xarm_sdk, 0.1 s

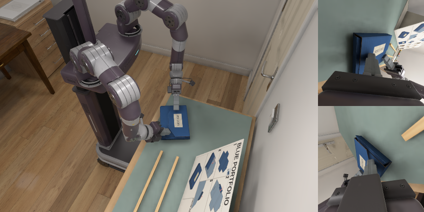R 416 -192 52, 50 62 -61, -39 -47 -79, 0. L 411 -41 57, 28 -73 -62, 22 -58 79, 0. Base. Camera 624 -752 1012, -25 57 -79, 93 38 -2
right.set_servo_cartesian([416.3, -192.5, 51.6, -127.5, 0.3, -38.9])
right.set_gripper_position(0)
left.set_servo_cartesian([410.8, -40.9, 57.0, 128.0, -0.1, 21.1])
left.set_gripper_position(0)
base.move(0.0, 0.0, 0.0)

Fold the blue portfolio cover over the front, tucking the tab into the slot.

right.set_servo_cartesian([417.7, -192.1, 48.8, -127.8, 0.1, -39.0])
left.set_servo_cartesian([410.8, -40.7, 51.1, 128.1, -0.1, 21.1])
left.set_gripper_position(1)
base.move(0.0, -0.1, 0.0)
